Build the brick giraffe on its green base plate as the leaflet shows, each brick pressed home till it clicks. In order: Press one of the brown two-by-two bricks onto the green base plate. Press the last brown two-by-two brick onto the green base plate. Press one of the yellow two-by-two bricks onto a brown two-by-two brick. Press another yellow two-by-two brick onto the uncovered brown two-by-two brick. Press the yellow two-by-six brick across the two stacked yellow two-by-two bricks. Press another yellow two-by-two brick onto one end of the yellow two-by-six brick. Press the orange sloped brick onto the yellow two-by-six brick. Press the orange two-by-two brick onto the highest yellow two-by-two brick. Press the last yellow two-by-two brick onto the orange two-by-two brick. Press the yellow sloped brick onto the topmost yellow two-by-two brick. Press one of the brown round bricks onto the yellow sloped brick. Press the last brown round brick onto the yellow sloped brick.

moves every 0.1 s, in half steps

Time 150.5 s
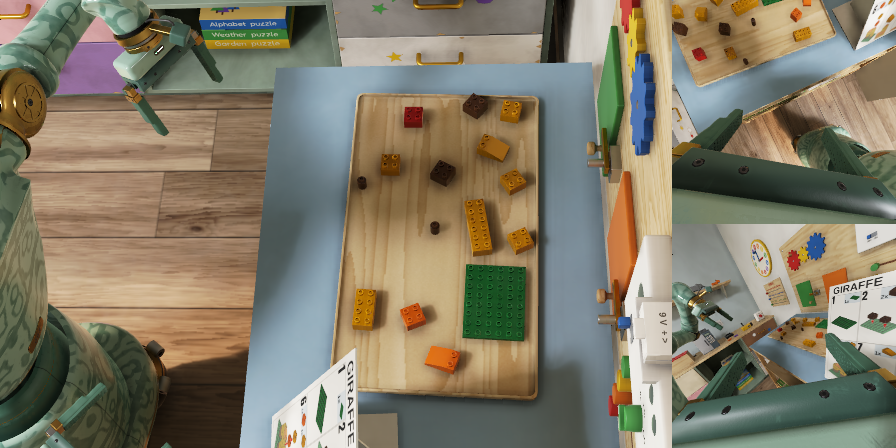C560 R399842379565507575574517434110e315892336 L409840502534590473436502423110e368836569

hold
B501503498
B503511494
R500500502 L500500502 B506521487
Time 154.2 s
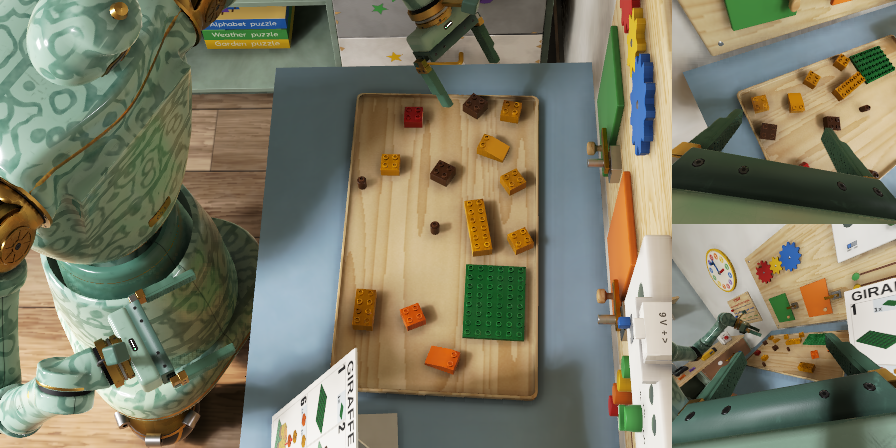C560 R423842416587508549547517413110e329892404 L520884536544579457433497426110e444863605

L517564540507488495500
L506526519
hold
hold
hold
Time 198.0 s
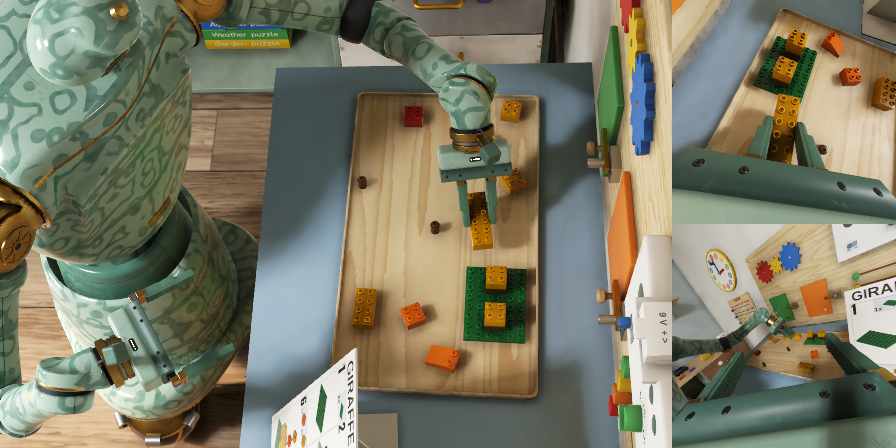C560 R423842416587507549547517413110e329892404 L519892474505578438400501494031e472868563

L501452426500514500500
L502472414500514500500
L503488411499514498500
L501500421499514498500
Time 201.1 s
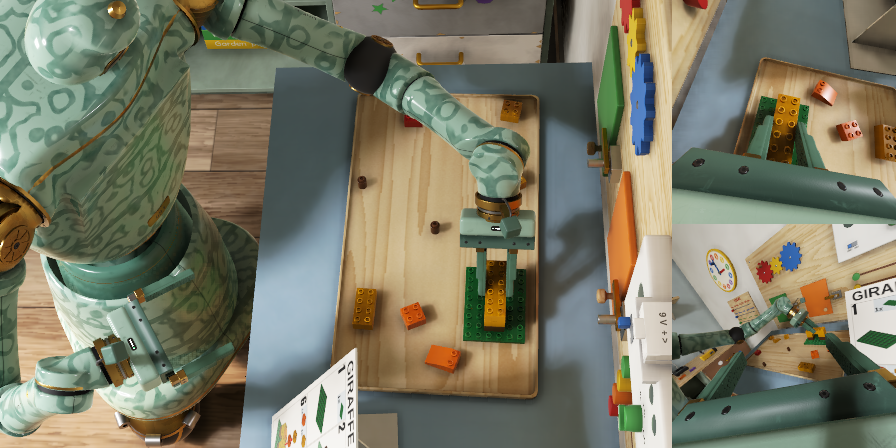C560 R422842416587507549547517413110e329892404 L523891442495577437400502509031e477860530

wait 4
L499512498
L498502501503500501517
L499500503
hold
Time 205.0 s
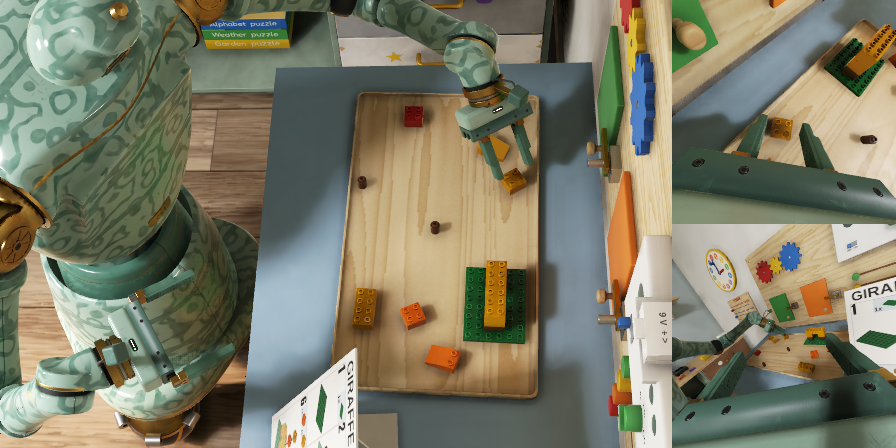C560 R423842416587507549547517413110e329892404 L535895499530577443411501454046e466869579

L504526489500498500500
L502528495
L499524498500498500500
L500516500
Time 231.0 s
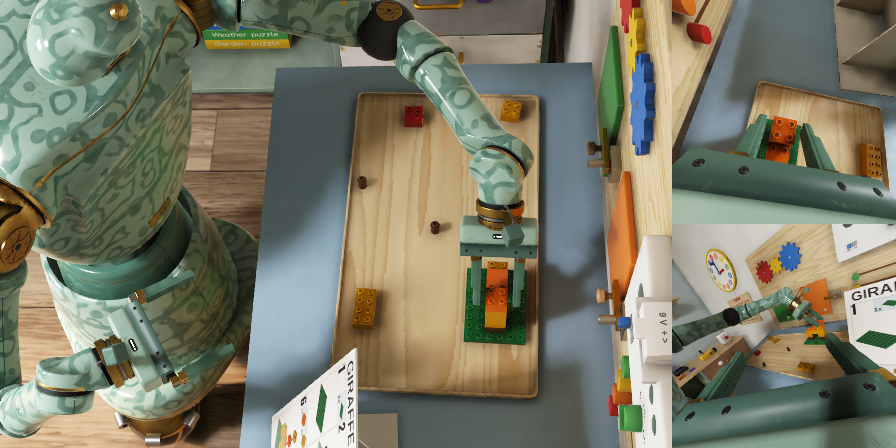C560 R423842416587507549547517413110e329892404 L523881434495577436400501509048e485837529

L499480503
L499462509
L505462541500498500500
L509478577500492500503
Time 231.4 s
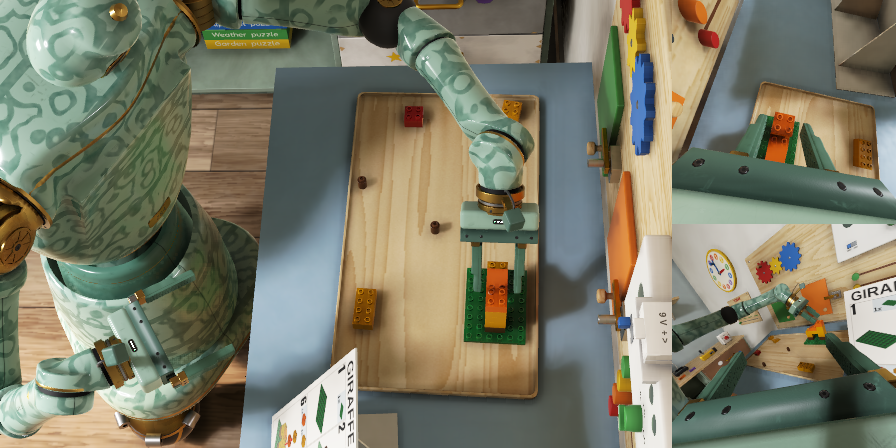C560 R423842415587507549547517413110e329892404 L523875439496577436400501508048e486834533

L513494601500482500500
L512504604500474500503
L510510600501468502500
L512510593501464502500
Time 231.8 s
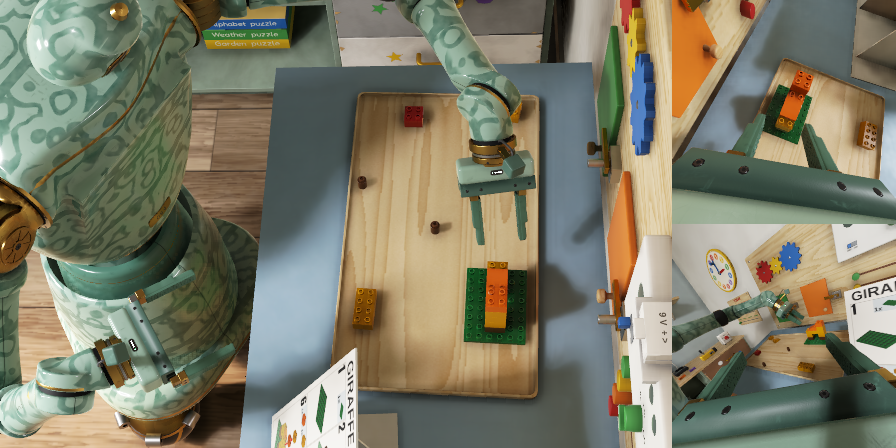C560 R423842416587507549547517413110e329892404 L526876460509577437401501487052e486833555

L511512587501462502500
L511514587501462502500
L509514587500462500500
L511514587500462500504
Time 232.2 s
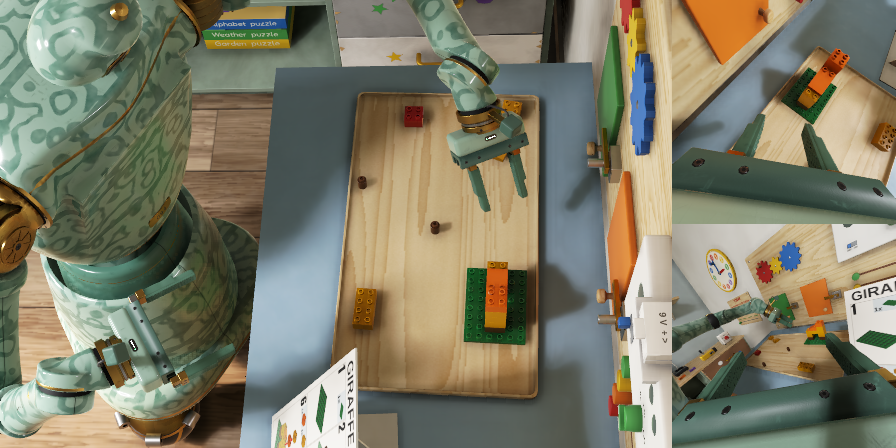C560 R423842416587507549547517413110e329892404 L529879478526577442408501461052e482833572

L511516587501462502500
L511518587501462502500
L511518587501462502500
L512518588502462499500
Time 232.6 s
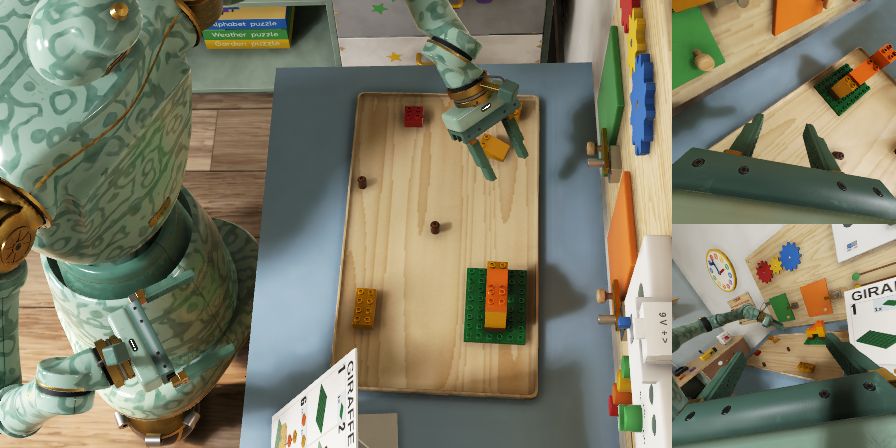C560 R423842416587507549547517413110e329892404 L531883496540577451422501437056e476833585

L511518587502462499500
L511518587501462502503
L511520587501462502500
L511522587501462502500
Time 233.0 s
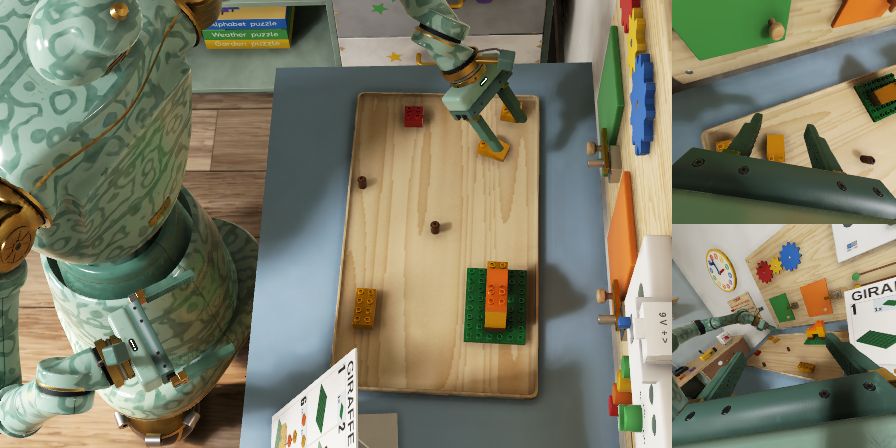C560 R423842416587507549547517413110e329892404 L534887515552578464442501418059e470833594

L510524585502462499500
L510522585502462499500
L508520575501466502500
L506518560501472502500
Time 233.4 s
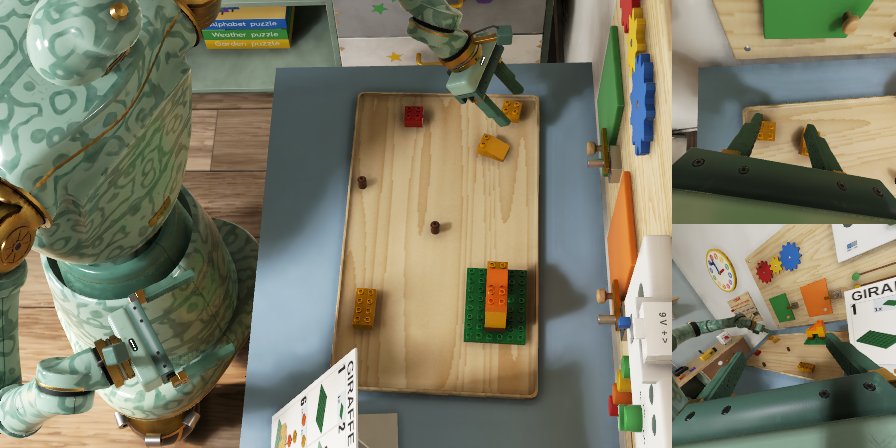C560 R423842416587507549547517413110e329892404 L536892531559578479465501406059e465832600

L504512540500482500500
L501508523500490500500
L500502511
L500500504502498499500
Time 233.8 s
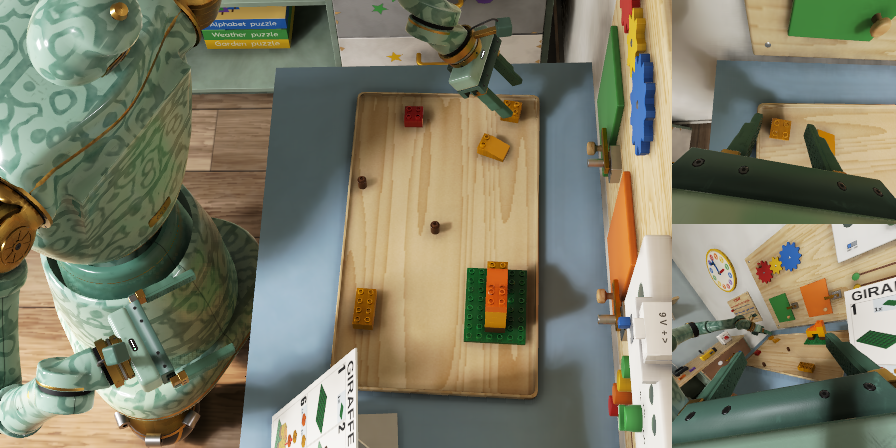C560 R423842416587507549547517413110e329892404 L537893535560578483472501404059e463832602

hold
L500500500
hold
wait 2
L504508498500498500491
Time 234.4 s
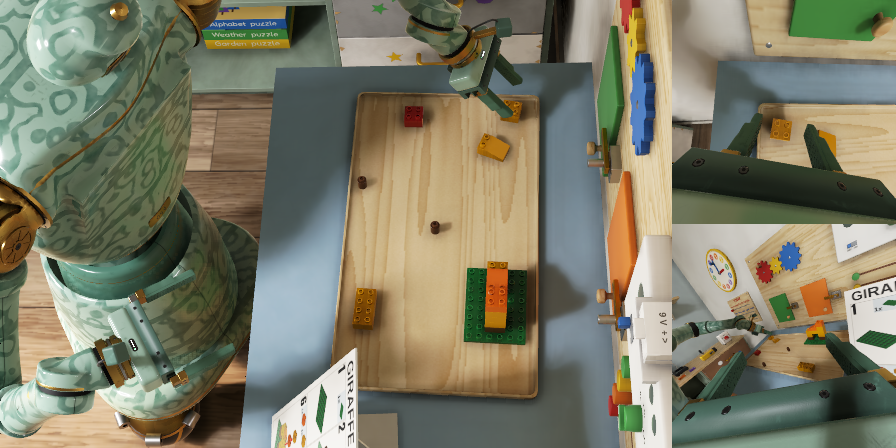C560 R423842416587507549547517413110e329892404 L537893535561578483472501404059e463832602

L506520499500494500487e512498488
L506532499e510506489
L504532500500498500500e509508490
L498530501
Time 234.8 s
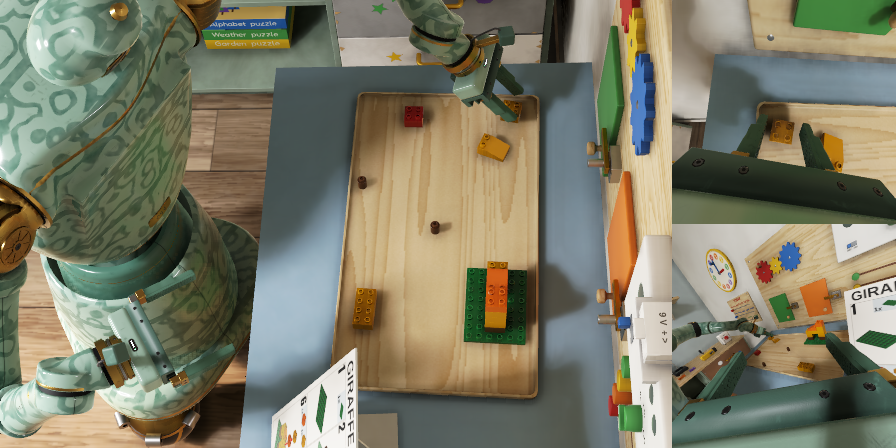C560 R423842416587507549547517413110e329892404 L538899535561578485474501403046e465833599

L500516500
L498508501
hold
L498500501
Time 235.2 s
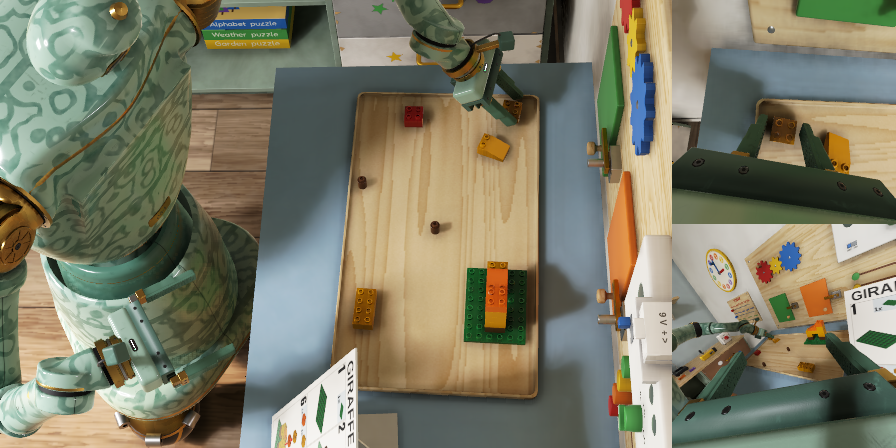C560 R423842416587507549547517413110e329892404 L538901535561578485475501403046e466834599

L500500500500500500460
L500500500500500500460
L500498500500500500468
hold
hold
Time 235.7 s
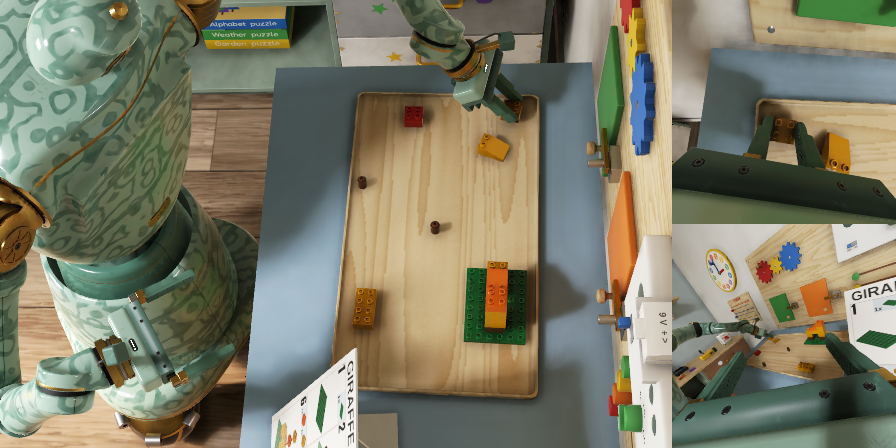C560 R423842416587507549547517413110e329892404 L538901535561578485475501403030e466834599

hold
L499478498
L498456494
L497430482500504500500
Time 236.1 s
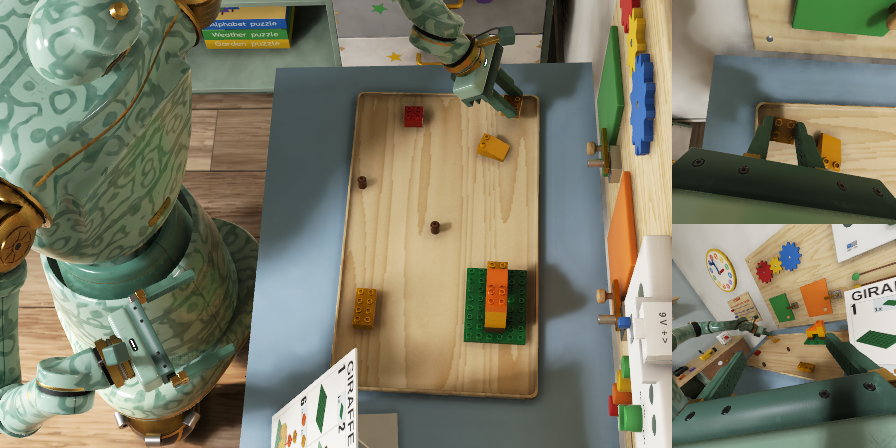C560 R423842416587507549547517413110e329892404 L538896534561578485474501403030e465833599

L496416465500512500500
L493418442500522500500
L489430424500530500500
L488444416500536500500
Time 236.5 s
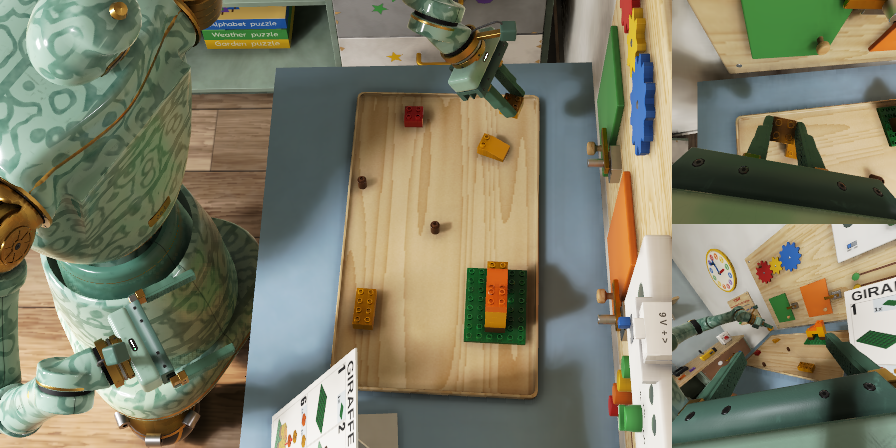C560 R423842416587507549547517413110e329892404 L536880521557578475458501409030e467830598

L488456416500538500500
L488466416497540499500
L486472412497540499500e528492464
L486476412500538500500e531492456
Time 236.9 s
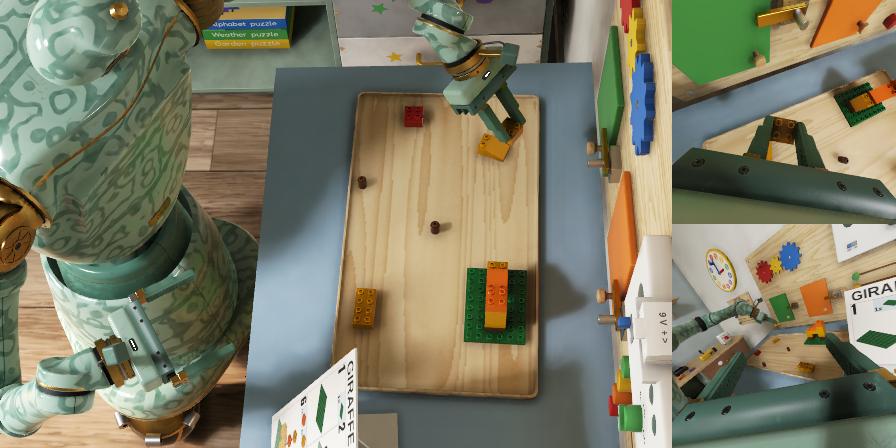C560 R423842416587507549547517413110e329892404 L534873504548578460434501425030e473830591

L485478410500538500500
L485484410498538501500
L485488410498538501500
L485490410500540500500
